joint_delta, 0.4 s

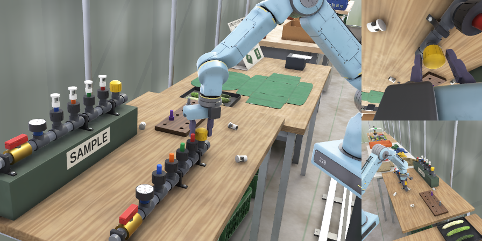R joints 26 39 19 98 -30 53 -106, 577 -125 86, 0 1 -100, 100 3 0, 45. Torso joints 513. Base. Camera 1078 882 571, -35 -86 -37, -93 36 5

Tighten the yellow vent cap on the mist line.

R576532605476391542082500 B500500500
